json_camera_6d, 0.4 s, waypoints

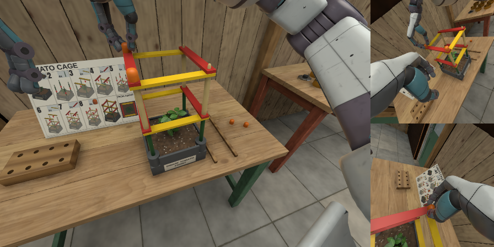R -164 -217 390, 3 74 68, -94 -21 27, 13, tips 21 39 153, 34 72 155, 9 72 154. L -248 -41 188, 0 73 68, -22 67 -71, 42, tips 21 -27 153, 33 -89 154, 9 -89 154. Base. Head -32 43. Camera 494, 0 -73 -68
{"right": {"position": [-0.164, -0.217, 0.390], "rotation": [-0.339, 0.643, -0.686, -0.940, -0.207, 0.271], "gripper": 0.013, "thumb": [0.021, 0.039, 0.153], "index": [0.034, 0.072, 0.155], "middle": [0.009, 0.072, 0.154]}, "left": {"position": [-0.248, -0.041, 0.188], "rotation": [0.977, 0.146, -0.158, -0.215, 0.668, -0.712], "gripper": 0.042, "thumb": [0.021, -0.027, 0.153], "index": [0.033, -0.089, 0.154], "middle": [0.009, -0.089, 0.154]}, "base": [0.000, 0.000, 0.000], "head": [-0.563, 0.754]}

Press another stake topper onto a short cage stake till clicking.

{"right": {"position": [-0.164, -0.216, 0.391], "rotation": [-0.339, 0.644, -0.686, -0.940, -0.207, 0.271], "gripper": 0.000, "thumb": [0.022, 0.046, 0.151], "index": [0.033, 0.067, 0.153], "middle": [0.009, 0.069, 0.152]}, "left": {"position": [-0.248, -0.041, 0.188], "rotation": [0.977, 0.146, -0.158, -0.215, 0.668, -0.712], "gripper": 0.042, "thumb": [0.021, -0.027, 0.153], "index": [0.033, -0.089, 0.154], "middle": [0.009, -0.089, 0.154]}, "base": [0.000, 0.000, 0.000], "head": [-0.561, 0.753]}
